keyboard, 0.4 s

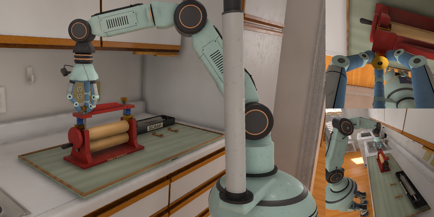R -260 203 940, 1 100 0, 84 0 54, 23, tips 0 -20 146, 17 10 146, -17 8 147. Base. Camera 426, 1 21 98, 100 -4 0

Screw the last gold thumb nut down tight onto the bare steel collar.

> d1 e19 z9 thumb 0 -12 3 index 14 8 5 middle -13 8 4
